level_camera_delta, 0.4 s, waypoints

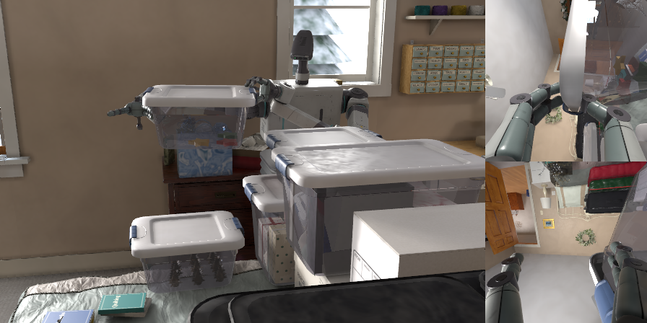R -399 310 1797, 0 0 -100, 100 1 0, 126, tips 0 -75 146, 12 74 147, -12 74 147. L 25 246 1984, -64 -16 -75, -11 99 -12, 13, tips 0 18 144, 12 -12 146, -12 -11 146. Camera 911, 0 26 96, 100 1 0

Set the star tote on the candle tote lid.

R502451501500498500500t500500500i500500500m500511495 L498451501500500500487t500479490i500519491m500519491
